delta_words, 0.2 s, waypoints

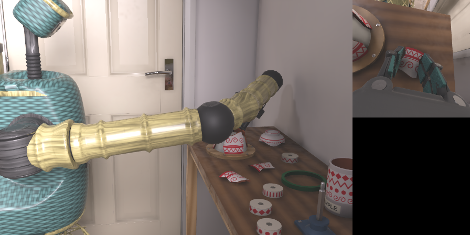R 222 429 1451, -56 83 4, 7 0 100, 48. Camera 459, 0 25 97, 100 0 0

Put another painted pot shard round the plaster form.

R left 8 up 18 near 11 tipnear 13 cw 8 tipright 6 close 8
